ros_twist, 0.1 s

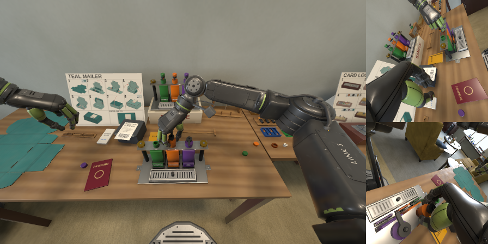R 404 45 151, 0 0 -100, -51 86 0, 24, tips 15 27 124, 24 65 125, 7 66 126, -10 43 56, -22 42 51. L 400 400 237, 0 -1 -100, -47 88 -1, 14, tips 15 -32 124, 23 -61 126, 7 -61 125, -10 -40 66, -21 -39 59. Base. Head 0 43. Camera 106 4 531, 73 0 -68, 0 -100 0

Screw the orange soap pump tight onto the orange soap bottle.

right_twist: {linear: {x: -0.001, y: 0.000, z: -0.019}, angular: {x: 0.00, y: 0.00, z: 0.00}}
right_gripper: {position: 0.009}
right_thumb: {thumb_x: 0.000, thumb_y: 0.000, thumb_z: 0.000}
right_index: {index_x: 0.000, index_y: 0.000, index_z: 0.000}
right_middle: {middle_x: 0.000, middle_y: 0.000, middle_z: 0.000}
right_ring: {ring_x: 0.000, ring_y: 0.000, ring_z: 0.000}
right_little: {little_x: 0.000, little_y: 0.000, little_z: 0.000}
left_twist: {linear: {x: -0.002, y: -0.005, z: 0.003}, angular: {x: 0.00, y: 0.00, z: 0.00}}
left_gripper: {position: 0.014}
left_thumb: {thumb_x: 0.000, thumb_y: 0.000, thumb_z: 0.000}
left_index: {index_x: 0.000, index_y: 0.000, index_z: 0.000}
left_middle: {middle_x: 0.000, middle_y: 0.000, middle_z: 0.000}
left_ring: {ring_x: 0.000, ring_y: 0.000, ring_z: 0.000}
left_little: {little_x: 0.000, little_y: 0.000, little_z: 0.000}
cmd_vel: {linear: {x: 0.000, y: 0.000}, angular: {z: 0.00}}
head: {pan: 0.00, tilt: 0.00}
